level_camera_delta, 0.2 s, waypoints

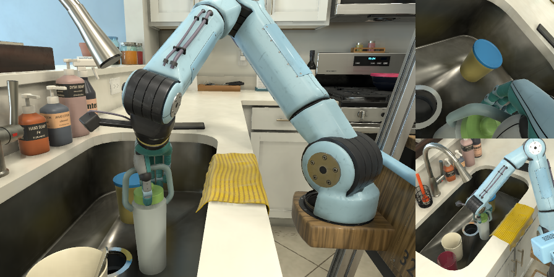R -126 269 563, 1 100 -4, -24 4 97, 54, tips 16 14 124, 21 82 125, 3 83 125, -12 76 121, -27 77 109. Camera 452, 0 26 97, 100 0 0

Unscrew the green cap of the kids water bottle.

R501510501499462500485t500525495i499486499m501491499r500500500l500500500
